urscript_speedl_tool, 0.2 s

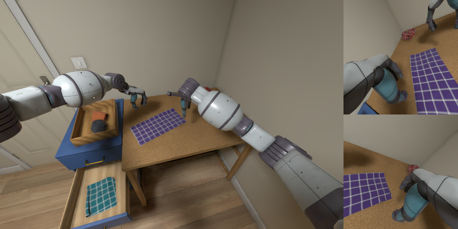R 89 535 651, 0 100 -1, 23 0 97, 74, tips 21 11 153, 30 106 154, 6 105 154. L -221 539 711, -1 100 -1, -58 -1 -81, 44, tips 21 -26 153, 30 -90 155, 6 -90 154. Base. Head -7 41. Camera 1507, 0 66 75, 100 0 0

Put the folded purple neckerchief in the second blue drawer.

speedl(in_tool([0.000, 0.000, 0.000, 0.00, 0.00, 0.00]), a=5) # right
rq_move(95) # right
set_thumb([0.000, 0.000, 0.000]) # right
set_index([0.000, 0.000, 0.000]) # right
set_middle([0.000, 0.000, 0.000]) # right
speedl(in_tool([0.000, 0.000, 0.000, 0.00, 0.00, 0.00]), a=5) # left
rq_move(161) # left
set_thumb([0.000, 0.000, 0.000]) # left
set_index([0.000, 0.000, 0.000]) # left
set_middle([0.000, 0.000, 0.000]) # left
set_base([-0.009, 0.161, -0.20])
set_head([0.00, 0.00])
